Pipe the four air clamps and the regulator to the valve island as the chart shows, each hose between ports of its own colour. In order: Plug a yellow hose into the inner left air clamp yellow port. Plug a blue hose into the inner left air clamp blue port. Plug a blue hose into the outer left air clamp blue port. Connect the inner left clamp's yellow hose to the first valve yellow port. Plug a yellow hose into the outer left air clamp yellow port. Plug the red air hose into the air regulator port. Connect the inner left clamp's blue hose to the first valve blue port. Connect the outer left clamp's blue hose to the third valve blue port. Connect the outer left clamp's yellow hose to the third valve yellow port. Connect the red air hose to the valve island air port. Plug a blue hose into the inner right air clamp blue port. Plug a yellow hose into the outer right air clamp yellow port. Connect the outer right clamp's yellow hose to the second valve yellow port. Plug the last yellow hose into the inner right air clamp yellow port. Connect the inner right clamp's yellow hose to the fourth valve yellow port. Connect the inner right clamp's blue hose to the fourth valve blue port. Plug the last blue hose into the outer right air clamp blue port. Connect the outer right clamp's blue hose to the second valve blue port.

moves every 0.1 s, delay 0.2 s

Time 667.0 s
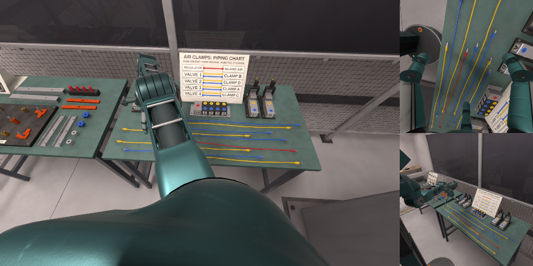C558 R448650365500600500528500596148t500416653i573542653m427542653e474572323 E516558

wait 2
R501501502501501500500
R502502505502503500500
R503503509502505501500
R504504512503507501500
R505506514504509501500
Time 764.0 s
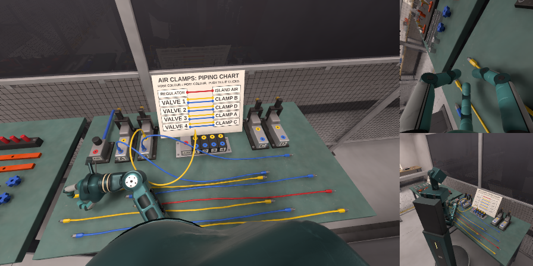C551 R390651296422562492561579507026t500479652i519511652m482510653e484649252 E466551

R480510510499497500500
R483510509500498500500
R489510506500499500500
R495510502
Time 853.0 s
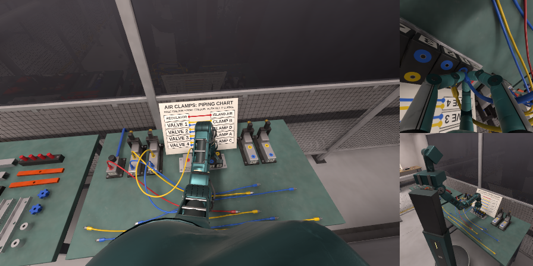C551 R497683351458591491412458480005t500488650i510506652m492504652e499635289 E466551

R499499500
hold
hold
hold
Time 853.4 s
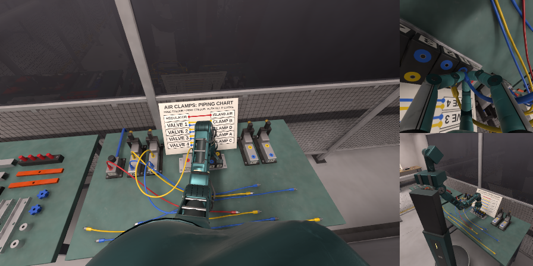C551 R497683350459590490412457480005t500487650i510506652m492504652e499635288 E466551

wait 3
Rt500526483i466480469m532481469
Rt500513492i480489485m517490485
R499497500t500498500i500500498m497502498
R500492500t500492502i508505501m490506501
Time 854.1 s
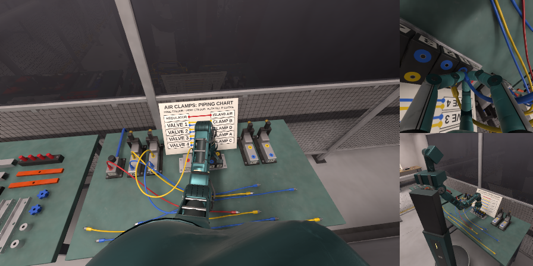C551 R497683350458590490412457480007t500487650i510506652m492505651e499635288 E466551

R502485501501499500500t500492502i510505501m489507501
R505479501502499499500t500493502i509505501m488507502
R508474501504499499500t500497500i504502500m491505501
R511469502506499498500t500500501
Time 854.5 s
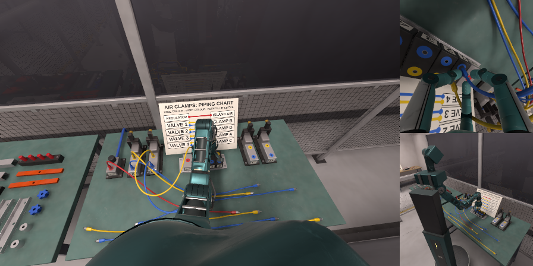C551 R498677351459591491412458479025t500479652i518510652m483510652e499635289 E466551

R514466503509498497500t500501500i499499500m497502501
R517463503511497496500t500501500m499500501
R519463503512497494500m503498500
R520465503512497494500m504497500
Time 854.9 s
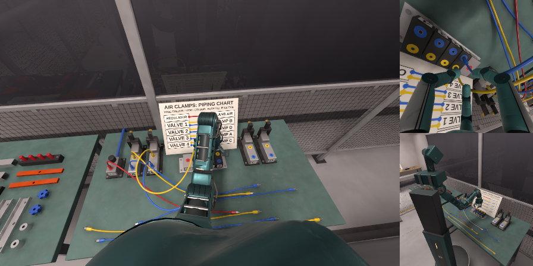C551 R504663352463593502411465471030t500478653i519511652m477513653e501635289 E466551

R516473503510498495500
R510482502507499497500
R505492501
hold
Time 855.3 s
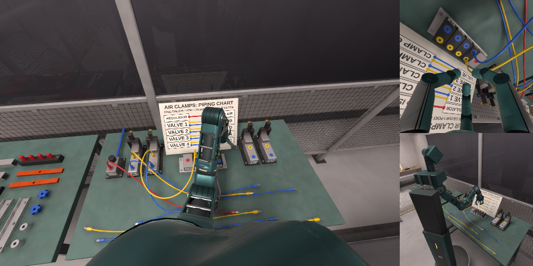C551 R511651354470594515410477464027t500479653i518511652m481511653e503634289 E466551

hold
hold
hold
R500499500
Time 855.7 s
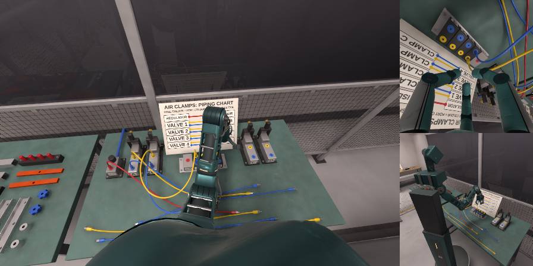C551 R512650354470594516410477464026t500479653i518511652m481511653e503634289 E466551

hold
hold
hold
R506502497501501496500
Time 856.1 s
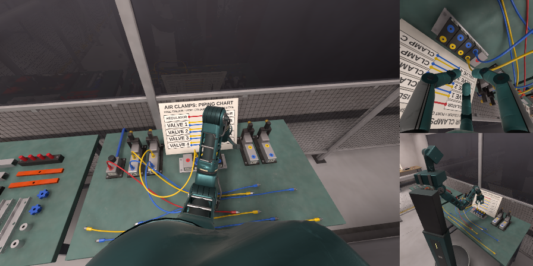C551 R512650354470594516410477464026t500479653i518511652m481511653e503634289 E466551

R513505494501502491500
R523509489501504484500
R533512484501506477500
R542515480502508471500
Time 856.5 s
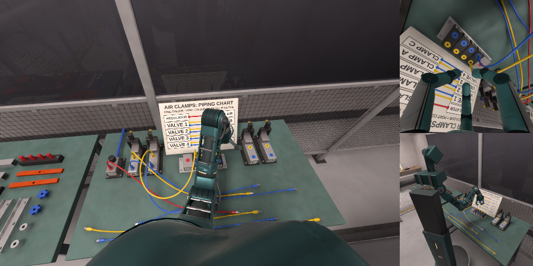C551 R518652351483597517406490467026t500479653i518511652m481511653e502637286 E466551

R549517476502509467500
R552517474502509466500
R553517474502508465500
R551518474502507466500
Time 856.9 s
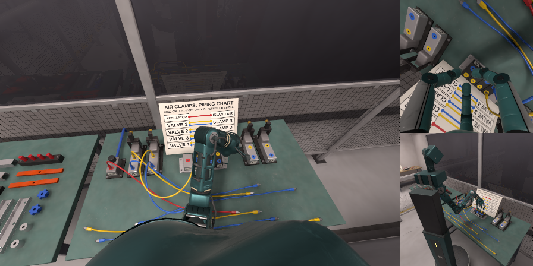C551 R539659342530594519408533479026t500479653i518511652m481511653e498644271 E466551

R548519475502506468500
R540523479501505474500
R530529485501504481500
R518537491501502488500
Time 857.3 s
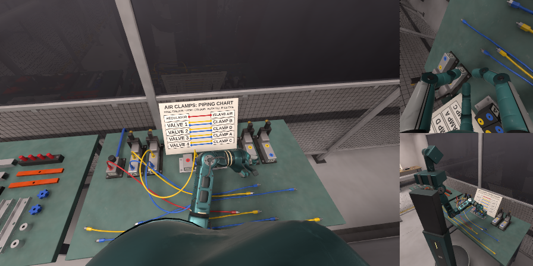C551 R561666331569571516430571487026t500479653i518511652m481511653e497649256 E466551

R509541495500501493500
R504540498
R501534500
R500525500
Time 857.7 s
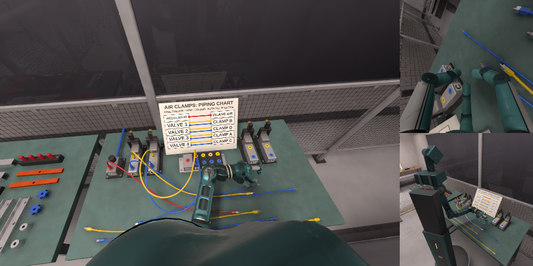C551 R566684328578562514439579489026t500479653i518511652m481511653e497649255 E466551

R500516499
R500508499
hold
hold
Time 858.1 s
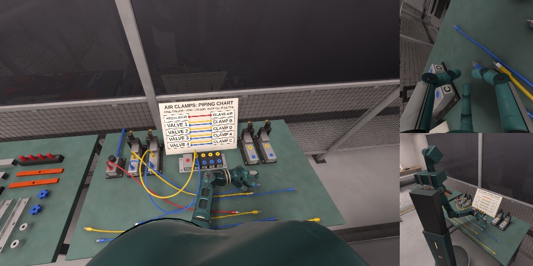C551 R566690328577562514439579489026t500479653i518511652m481511653e497649257 E466551

hold
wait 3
R504502498500499500500
R510505497
R517507494500498500500
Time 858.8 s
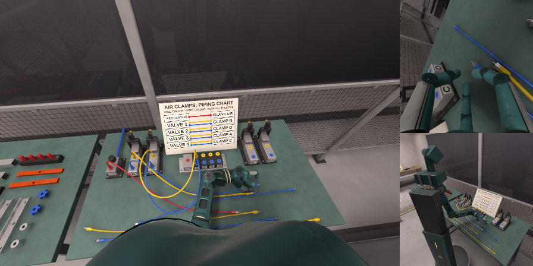C551 R567691328577562515439579489026t500479653i518511652m481511653e498649256 E466551

R522509493500498500500
R518511494500498500500
R511510496
R504509498
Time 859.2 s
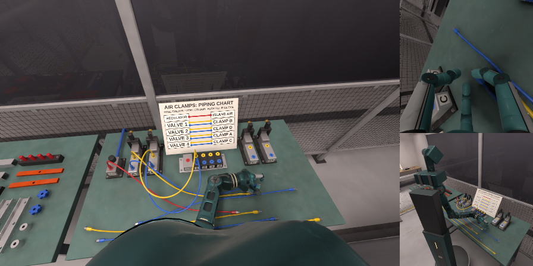C551 R575695325577562517439579487026t500479653i518511652m481511653e499649256 E466551

R498508499
R493505499
R490502498
R489501497
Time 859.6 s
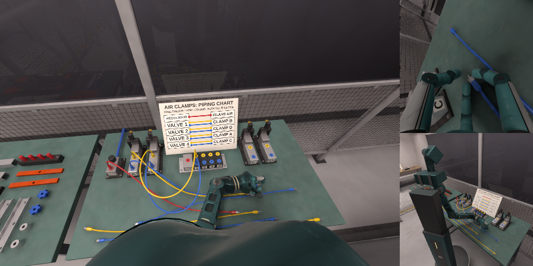C551 R575698325577562517440579487026t500479653i518511652m481511653e500649256 E466551

R489502497
R492503498
R496503499m499500500
hold
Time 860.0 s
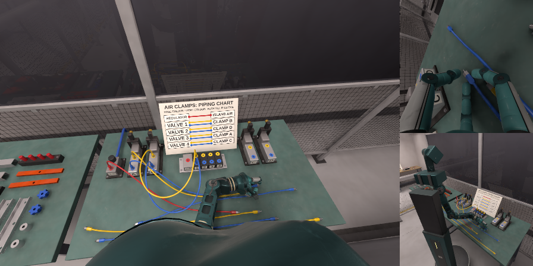C551 R571698324577561517440579487025t500479653i517510652m483510652e498649255 E466551

Ri502501501
Rm498501500
hold
Ri503502501m497502501
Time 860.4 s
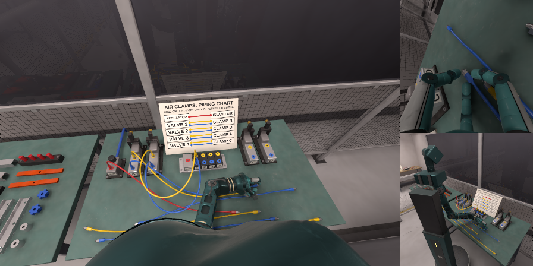C551 R570698324577561517440579487024t500479652i517510652m483510652e498649255 E466551

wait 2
Ri504502502
hold
Ri504503502m496502502
Ri505503502
Rt500503500i500500501m499500501
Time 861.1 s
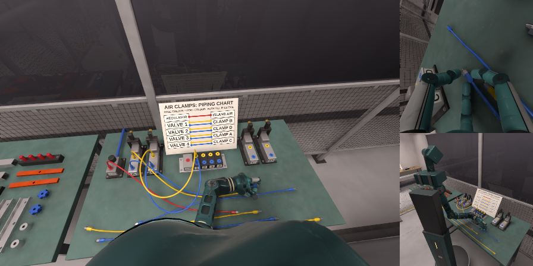C551 R570698324577561517440579487024t500479652i517510652m483510652e498649255 E466551

R500503500t500505500i497498501m503498501
Rt500505500
Rt500505500i496498500m504498500
Rt500505500i495497500m504498500
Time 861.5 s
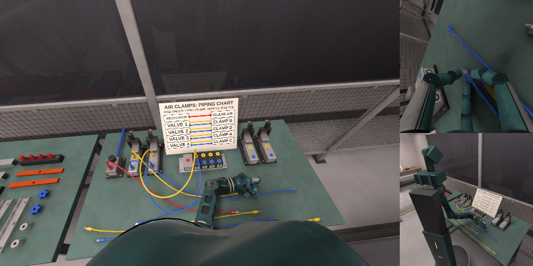C551 R570698324577562517440579487018t500483653i514508653m485509652e498649255 E466551

Rt500505500i499500500m502499500
Rt500505500m499500500
Rt500505500
Rt500505500
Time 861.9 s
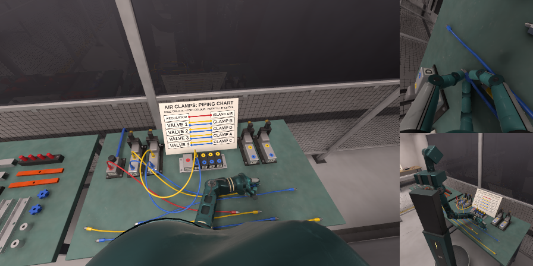C551 R570699324577562517440579487011t500489653i513507653m487508652e498649254 E466551

Rt500505500
Rt500503498i494497497m505497498
Rt500512491i481489488m518490489
Rt500523483i468482475m531482476
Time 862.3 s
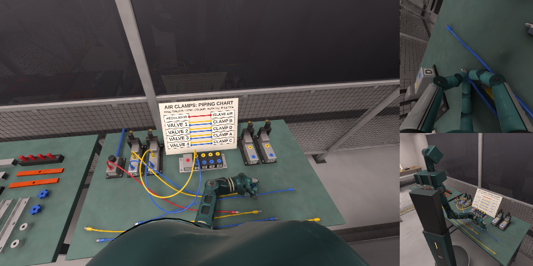C551 R570699324577562517440579487008t500494653i513507653m486508652e498649254 E466551

Rt500526479i463479465m536479466
Rt500523482m535480468
Ri465480468m534481470
Rm534481469
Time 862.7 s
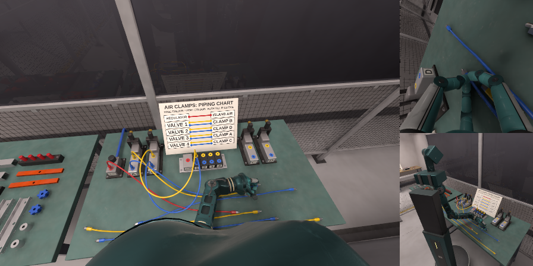C551 R570699324577562517440579487000t500500648i510506651m490506650e498649255 E466551

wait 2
R500499500
R500495500
R500486501
R500480500
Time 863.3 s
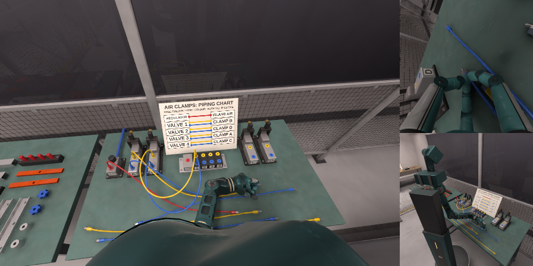C551 R570698324577562517440579487000t500500647i510506651m490506650e498649254 E466551

R500480499
R500483500
R500490500t500520484i465480467
hold
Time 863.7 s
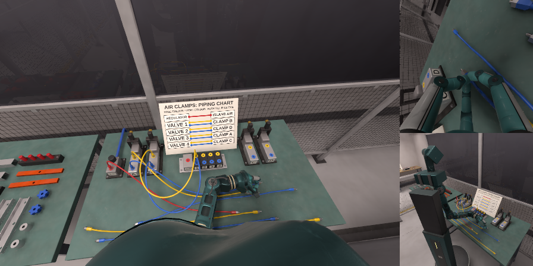C551 R570690324577562517439579487000t500500647i510505651m490506651e497650251 E466551

R500500500
hold
hold
hold
